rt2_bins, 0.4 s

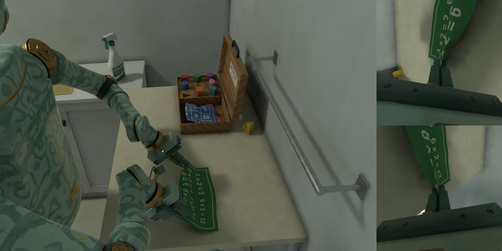R 454 -37 53, 64 1 -77, 77 1 64, 3. L 455 179 55, 65 -1 -76, -76 -1 -65, 3. Base. Camera 447 -601 805, 3 80 -60, 100 -6 -4

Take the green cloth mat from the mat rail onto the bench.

0 112 127 115 129 111 128 255 113 128 115 129 112 130 255 128 128 128
